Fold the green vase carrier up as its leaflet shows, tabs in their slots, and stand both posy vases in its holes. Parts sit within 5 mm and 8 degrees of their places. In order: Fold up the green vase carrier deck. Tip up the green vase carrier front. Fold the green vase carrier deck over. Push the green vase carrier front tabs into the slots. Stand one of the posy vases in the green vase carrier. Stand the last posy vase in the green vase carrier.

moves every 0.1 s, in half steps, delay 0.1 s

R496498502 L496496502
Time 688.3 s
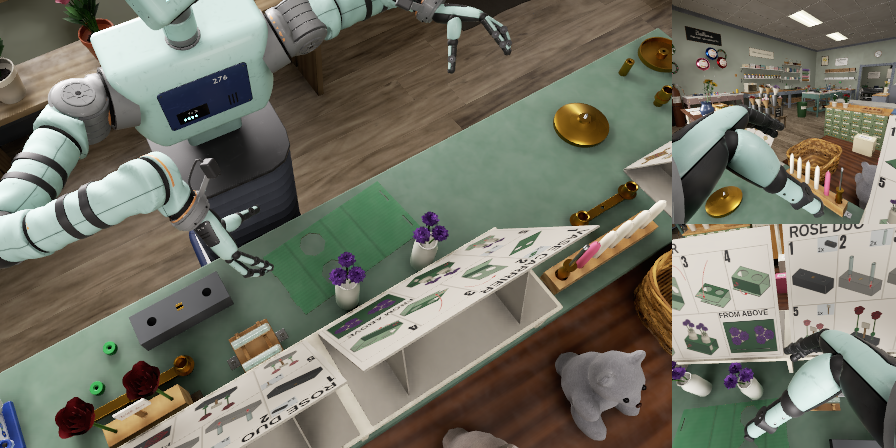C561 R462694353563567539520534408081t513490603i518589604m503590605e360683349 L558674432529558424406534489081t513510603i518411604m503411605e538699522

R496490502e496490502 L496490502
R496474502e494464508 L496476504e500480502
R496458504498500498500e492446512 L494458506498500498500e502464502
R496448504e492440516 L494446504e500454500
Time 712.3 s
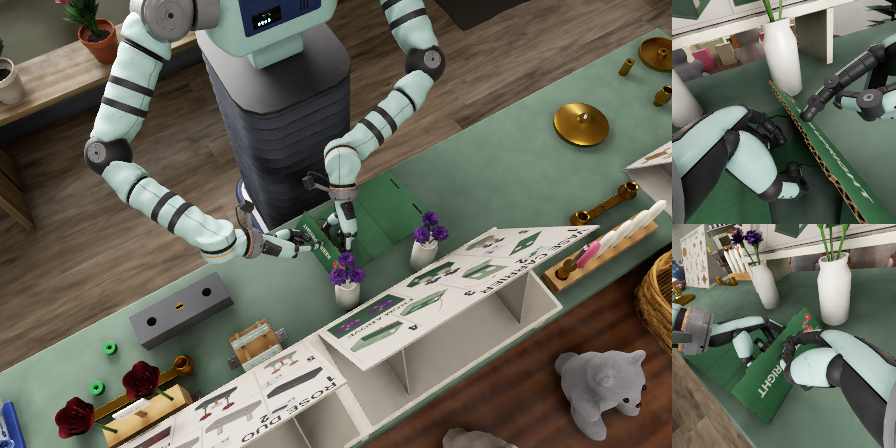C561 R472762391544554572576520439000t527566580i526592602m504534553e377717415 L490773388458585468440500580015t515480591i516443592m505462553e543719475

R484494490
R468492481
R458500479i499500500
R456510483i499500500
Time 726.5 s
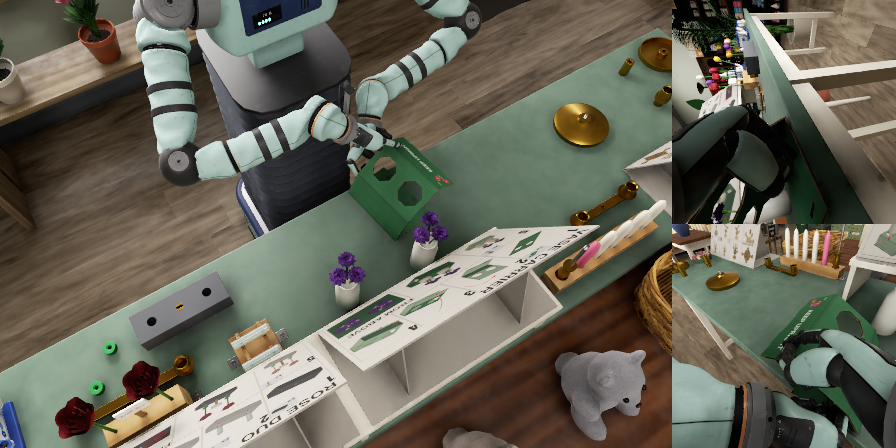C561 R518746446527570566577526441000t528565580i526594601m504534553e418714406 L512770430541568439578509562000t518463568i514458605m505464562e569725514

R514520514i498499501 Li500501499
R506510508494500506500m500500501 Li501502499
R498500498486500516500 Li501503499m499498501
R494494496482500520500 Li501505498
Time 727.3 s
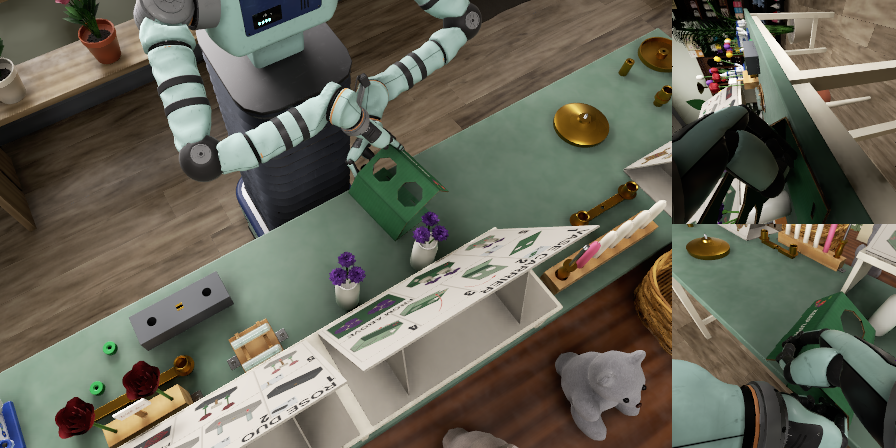C561 R519750447512584554571530437000t528565580i525592602m504534554e429708405 L512770429541568439578509562000t518463568i514459605m505462563e569725513

R494500496482500522500 Lm500500501
R496500496482500520500i497500500
R496502498482500522500 Lm501501500
R496506498482500522500
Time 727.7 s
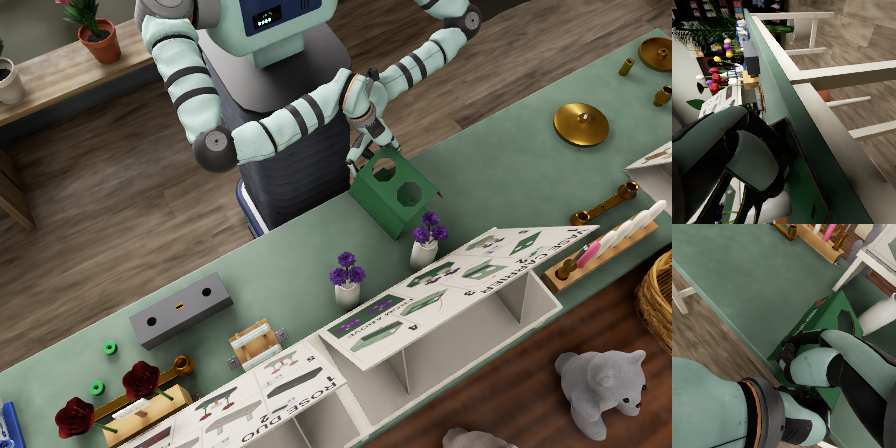C561 R518750446498591542566532433000t528565580i526593602m504534554e438701405 L512770429541568439578509562000t518463568i514460604m505462563e569725513

R496512496482500522500i496499500 Li502508497m500501499
R496516496482502522500i496499500 Li502509496
R496516496482502520500 Li502510496
R494516496484500518500i496500500 Li501511495
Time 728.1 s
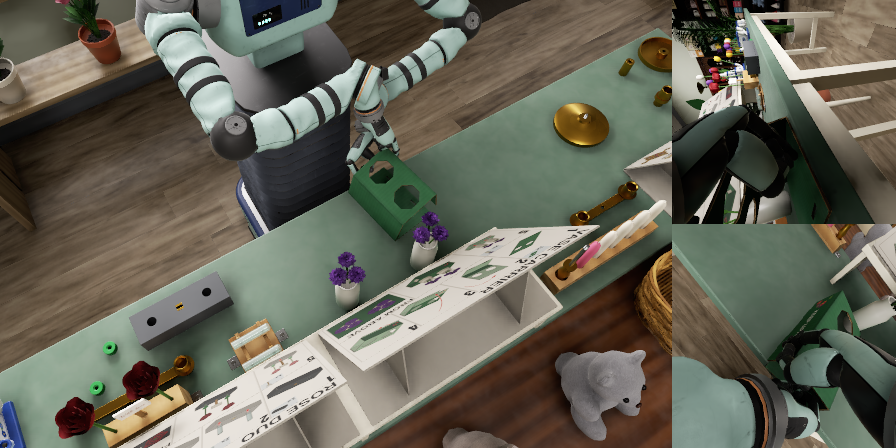C561 R516753445482594530561534428000t528565580i525592602m504534554e447694408 L512769429541568439578509562000t518463568i515460604m505463563e569725513

R492516496488500514500i497500500 Li501512494
R492516496490502512500 Li501513494
R492514496492502510500 Li501512494
Li502512494
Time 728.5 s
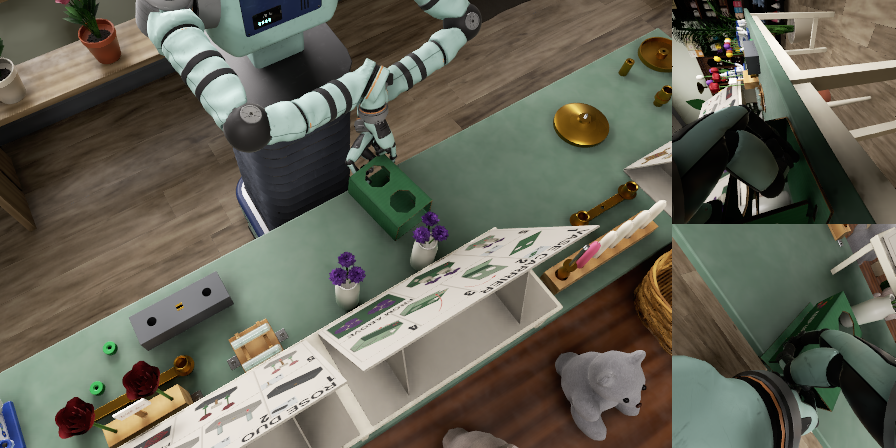C561 R515757443471594521557534425000t528565580i523592602m504534554e453692411 L512769429541568439578509562000t518463568i515464603m505463563e569725513

R498502498i499499500 Li502510494
R498500500500500500500t499500500
Ri500499501
Ri500500501 Li502507496
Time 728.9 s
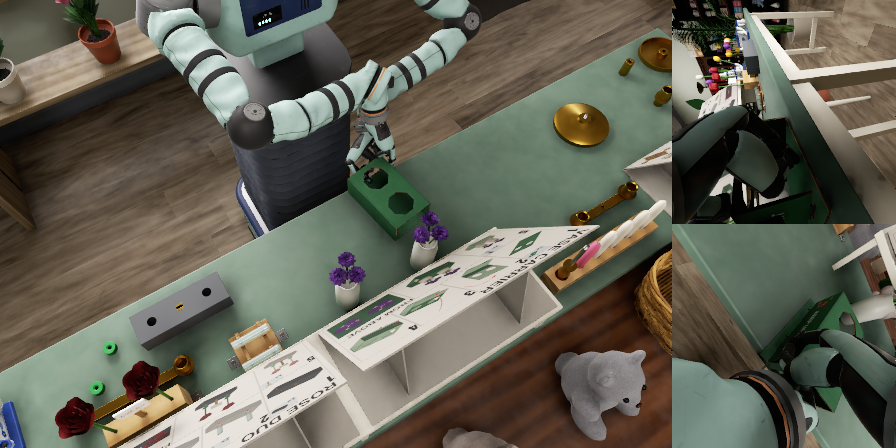C561 R514758443469593519556534424000t528566579i523592602m504534554e454692412 L512770429541568439578509562000t518463568i516466602m505463563e569725513

hold
Li501505498
Li501504498
Ri499500500 Li501505497
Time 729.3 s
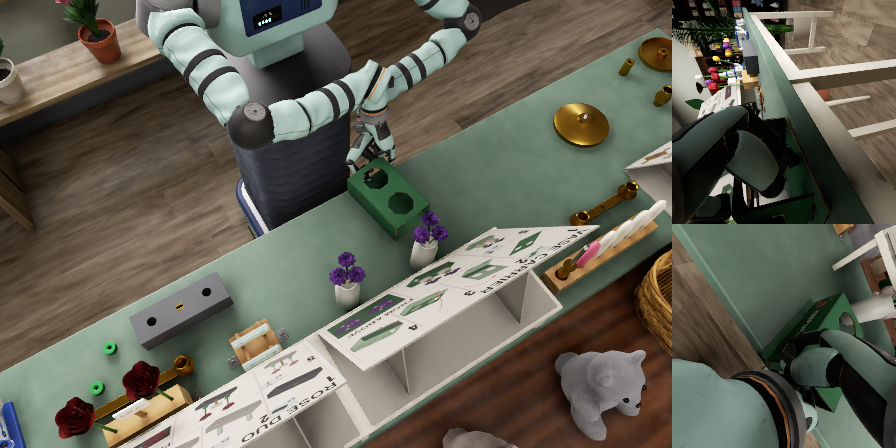C561 R514758443469593519556534424000t527566579i524592602m504534554e454692412 L512770429541568439578509563000t518463568i516468601m505463563e569725513

Li501504497
Li501502498
R496500500 Li500500499
R496500500t501499500i500501499
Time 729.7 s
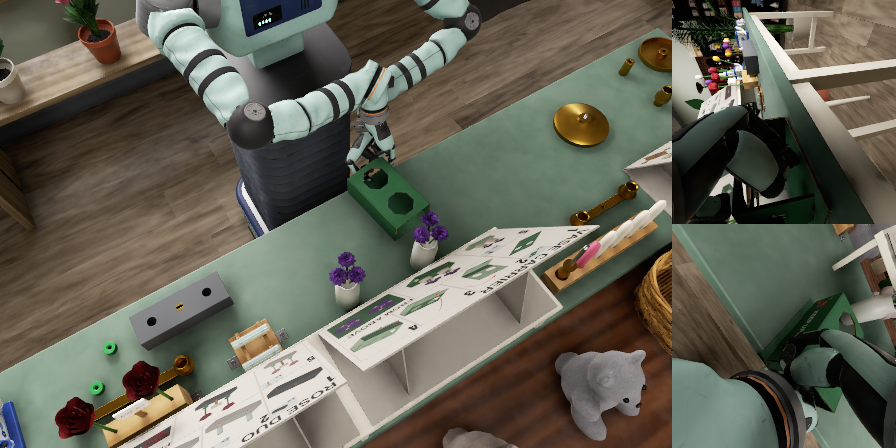C561 R514758443469593519556534424000t527566579i524592602m504534554e454692412 L512770429541568439578509562000t518463568i516468601m505463563e569725513

Li500501500
Li500501500
Ri499500500 Li500502499
hold
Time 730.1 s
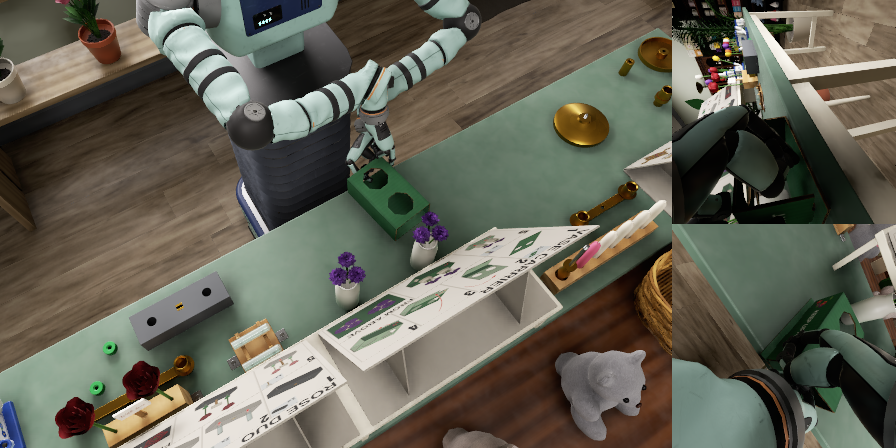C561 R514758443469593519556534424000t528566579i525592602m504534554e454692412 L512770430542567439577509563000t518463568i516467601m505463563e569725513

R496498498 Li500502499
R494498496 Li500503499
R492500494t499499501
R492502496
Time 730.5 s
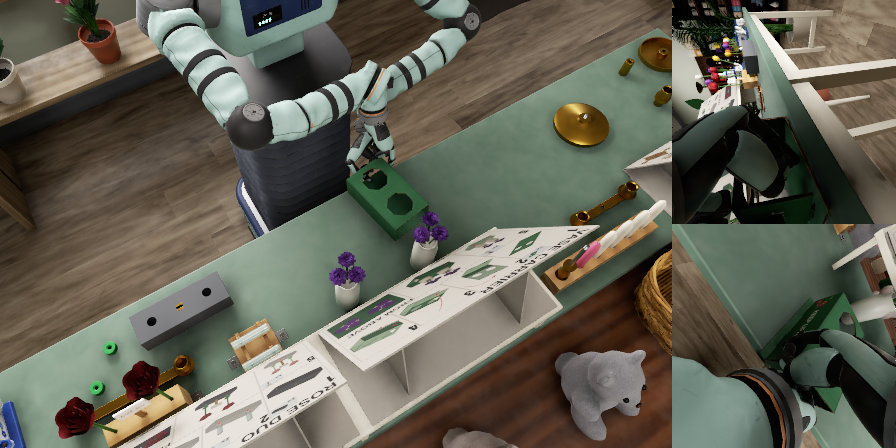C561 R514758442469593519556534424000t528566579i525592602m504534554e453692411 L512770430542567439577509563000t518463568i516467601m505463563e569725513

R494504498
hold
Ri498501500
Li500501499
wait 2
R498500502
R500500504
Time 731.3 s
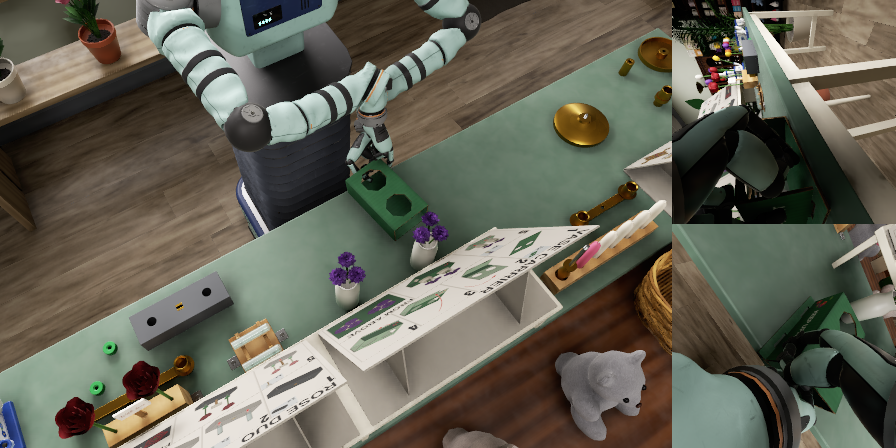C561 R513759442469593519556534424000t527566579i524592602m504534554e453693411 L512770430542567439577509563000t518463568i516467601m505463563e569725513

R502500506
R504500508
R504500508
R504500508i501500500 Li500502499
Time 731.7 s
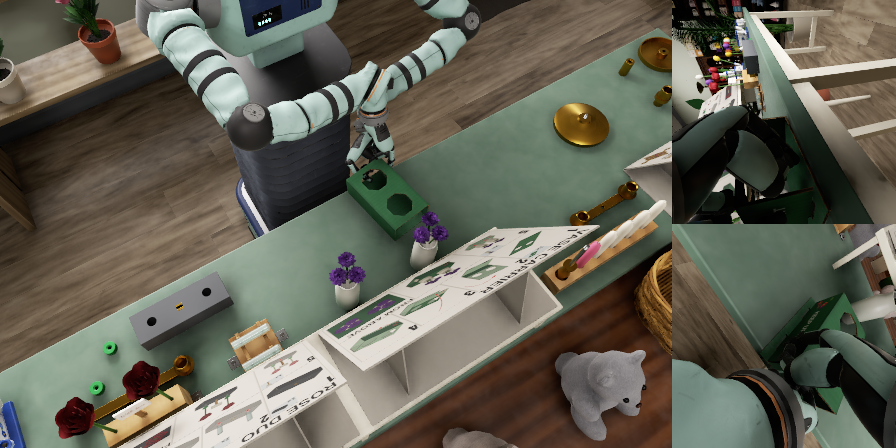C561 R514759443469593519556534424000t527565579i523592602m505534554e454693412 L512770429542567439577509563000t518463568i516467601m505463563e569725513

Rt501500501
R500500504
hold
Li500502499
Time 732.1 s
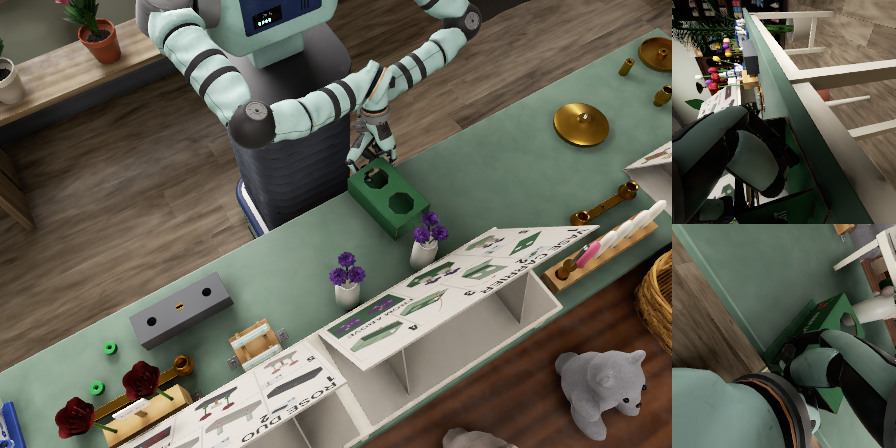C561 R515759443469593519556534424000t528565580i524593602m505534554e455693412 L512770429541568439578509562000t518463568i516467601m505463563e569725513

Rt500500499
R500500504m500501500
R502500504 Li501503499
hold
hold
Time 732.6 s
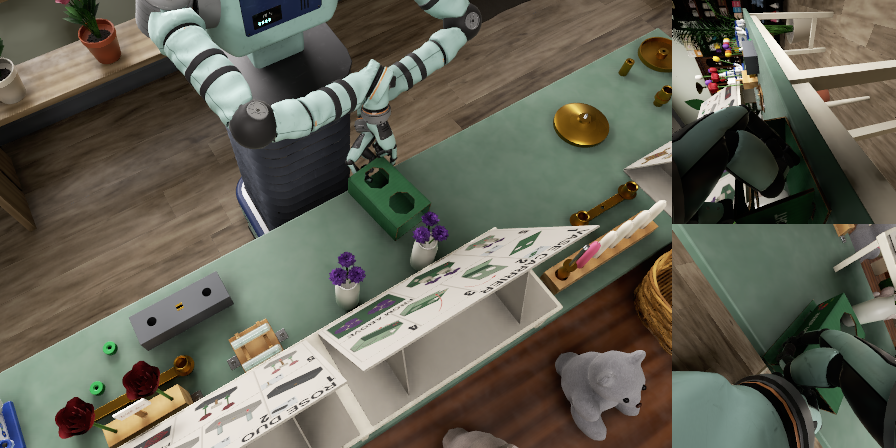C561 R516759444469593519556534424000t528565579i524593602m505534553e455693413 L512770429541568439578509562000t518463568i516468601m505463563e569725513

Li500502499
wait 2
R500500502498502504500m500500501 Li500501499
R500500502496506506500
R500500502494508506500 Li500499500
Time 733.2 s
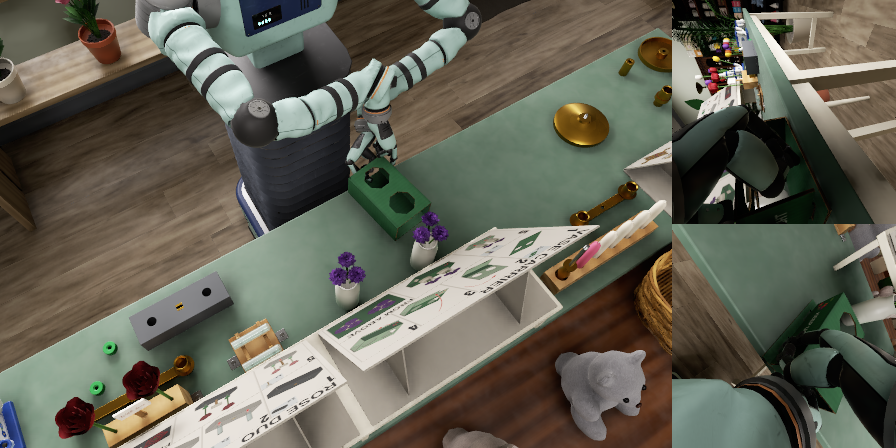C561 R516759444468593518554534423000t528565579i524593602m505534553e456692413 L512770429541568439578509562000t518463568i516468601m505463563e569725513

R502500504494508508500m500500501
R502500502494508508500
R500500502494506508500
Li500501500
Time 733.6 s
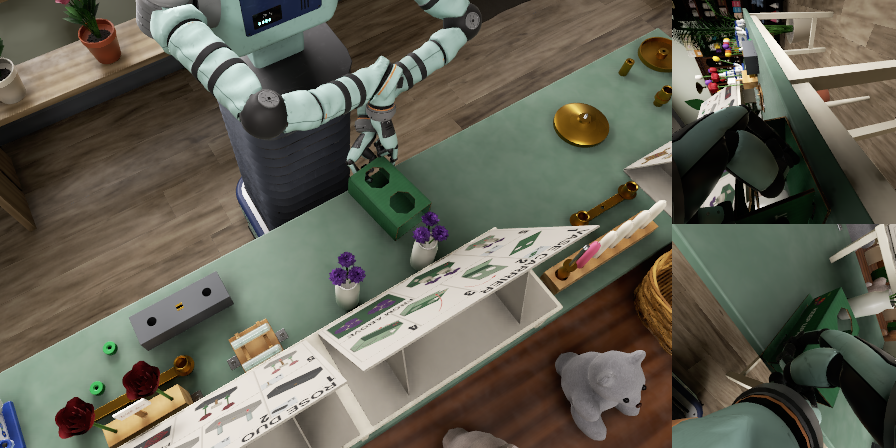C561 R516759444463592516547533418000t528565579i524592602m505534554e460690416 L512770429541568439578509562000t518463568i516467601m505463563e569725513

R500500500500502502500
hold
Li500501499
hold
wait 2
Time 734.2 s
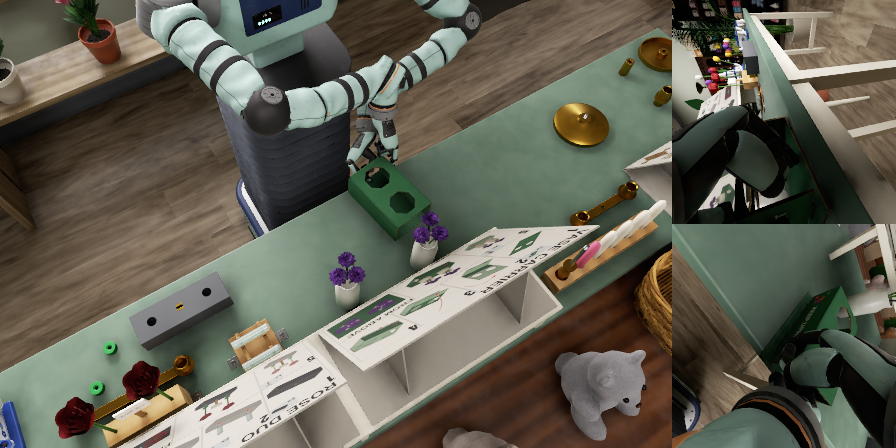C561 R516759444462591515546533417000t528565579i524592602m505534554e462690417 L512770429541568439578509562000t518463568i516467601m505463563e569725513

R498498500
R496498500
Li500502499
Rm499500500
Ri499499500
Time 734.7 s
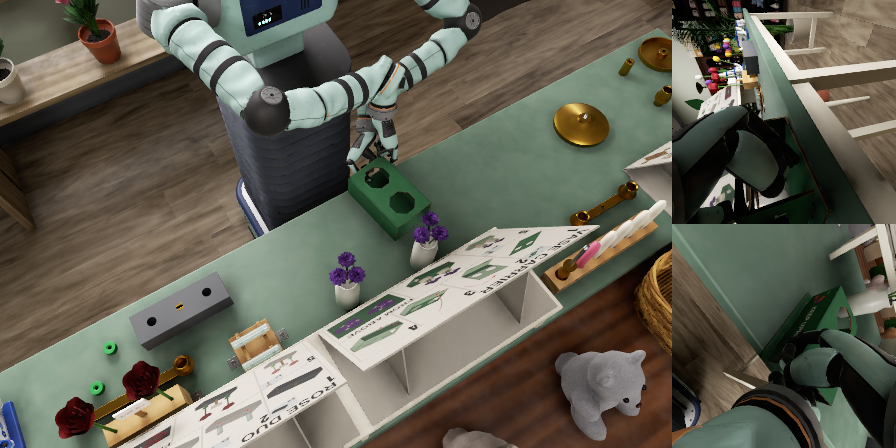C561 R516759444462591515546533417000t528565579i525592602m504534554e461690417 L512770429541568439578509562000t518463568i516467601m505463563e569725513

Li501503499
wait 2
R498498500502500498500m501500500 Li500503498
hold
Ri498500500 Li500502499
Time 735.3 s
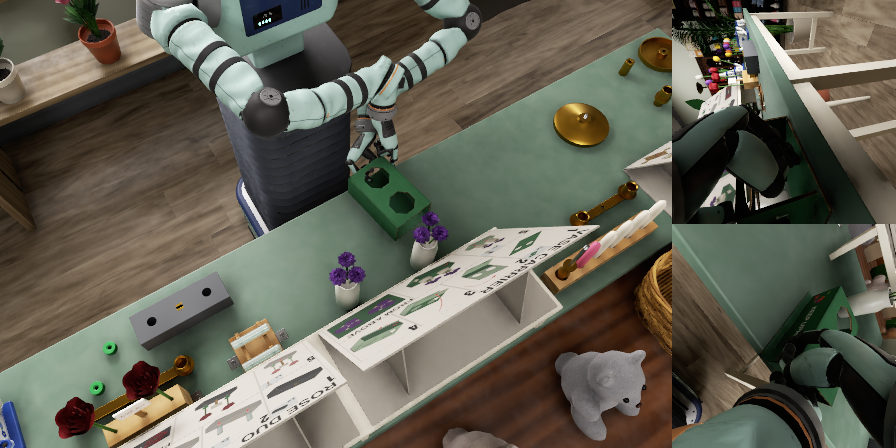C561 R516759444463591516546533418000t528565579i525592602m504534554e461690417 L512769429541568439578509562000t518463568i517468601m505463563e569725513

hold
R500498502
Li501500501
R498500500 Li502501500
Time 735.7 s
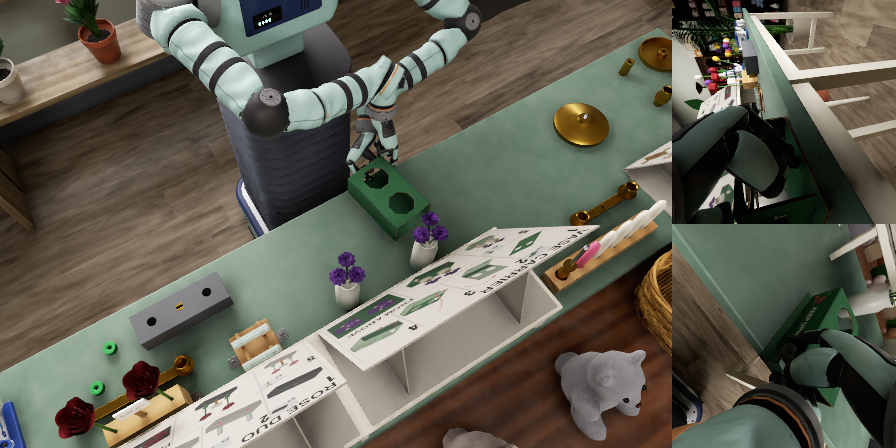C561 R516759444463591516546533418000t528565579i524592602m505534554e461690417 L512770429541568439578509562000t518463568i516472599m505463563e569725513

R498504500 Li501498501
R498506500i499499501 L500506500i501499500
R498508500 Li500498501
R498508500m499500500 Li499497502
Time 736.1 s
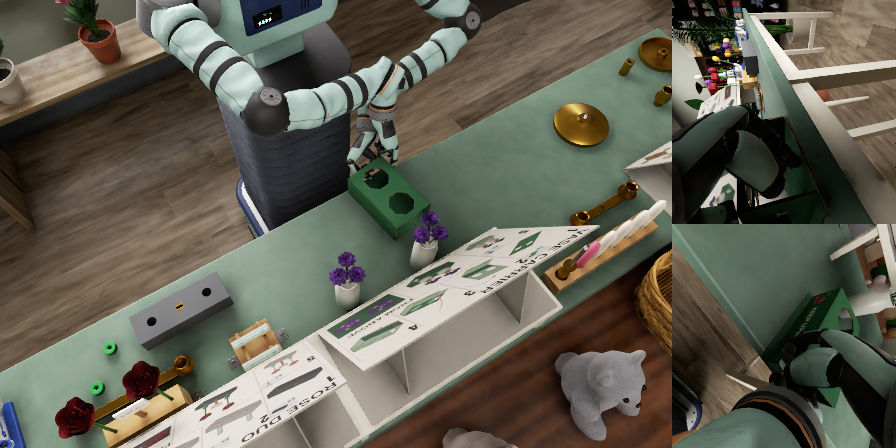C561 R516759444463592516546533418000t528565579i523592602m505533553e461690417 L512770430541568439578509562000t518463568i517471599m505463563e569725513

Li498496502
Ri500501500
hold
Ri500501499 Li497494503
Ri500501499m500501502 Li496493503
R496502502
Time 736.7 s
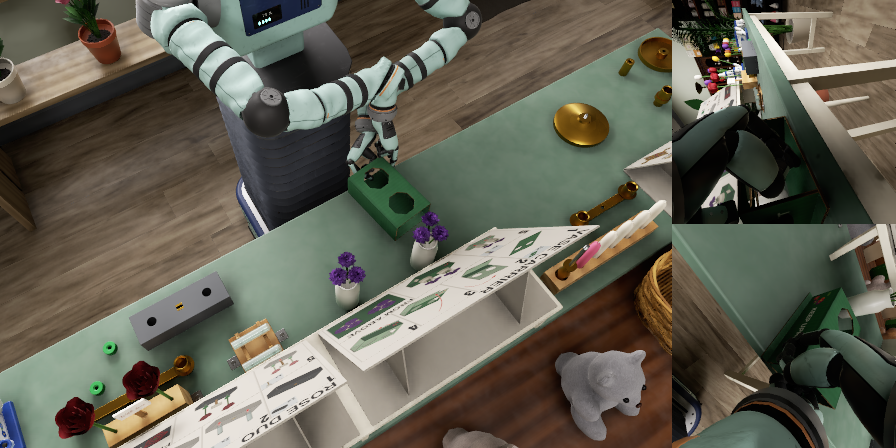C561 R516760444463592516546532417000t528565579i524592603m504533552e461691417 L512770430541568439578509562000t518463568i517471599m505463563e569725513

R498492504
R498478504m500501502 Li496493504
R500464502
R500456502m500500499
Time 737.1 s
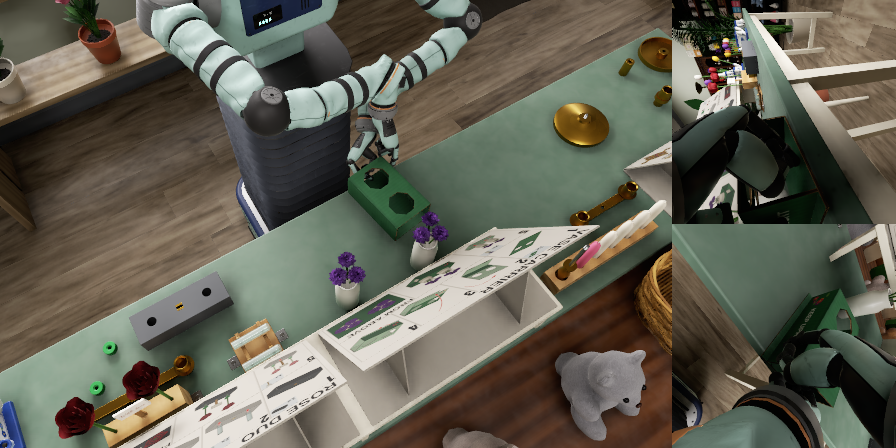C561 R516758445463592516546533418000t528565579i524592602m504534554e461689417 L512770430541568439578509562000t518463568i517470599m505463563e569725513

R500454502m500500499e500476496
R500458500
R498474498
Li496492503
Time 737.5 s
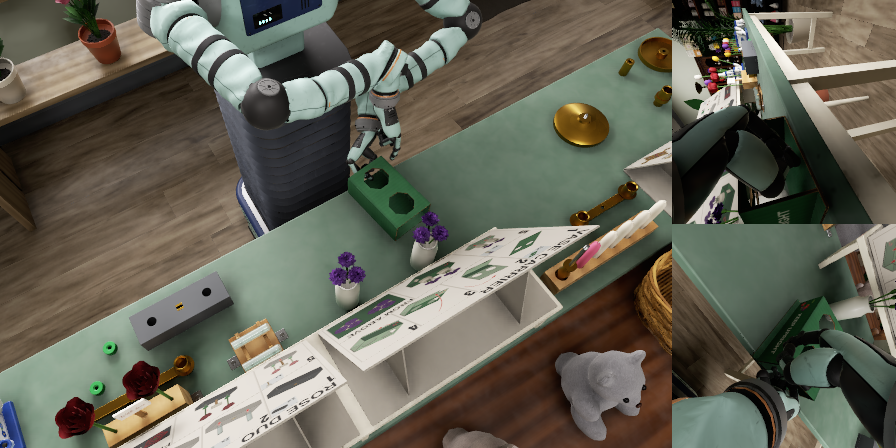C561 R517748445463592516546533418000t528565579i524592602m505534554e462683416 L512770430541568439578509562000t518463568i516470599m505463563e569725513

hold
R498498500 Li495491504
hold
hold
R496498498
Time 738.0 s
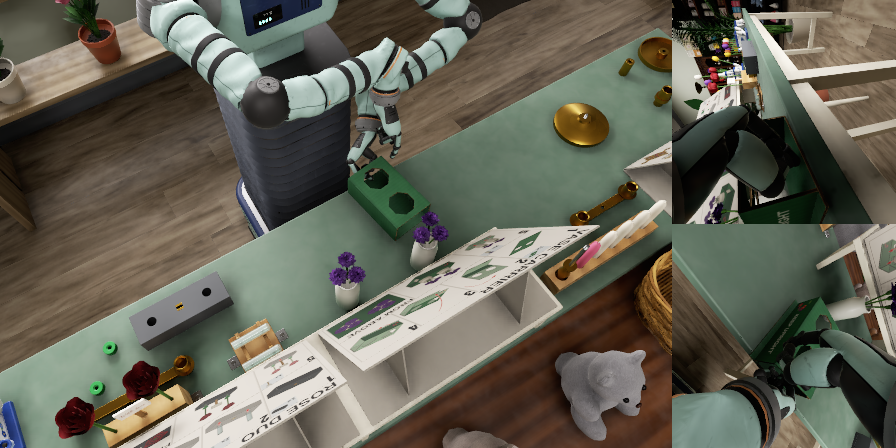C561 R517748445463591516546533418000t528565579i524592602m505534554e462682416 L512770430541568439578509562000t518463568i516470599m505463563e569725513

R494500496
hold
hold
Li495491504
hold
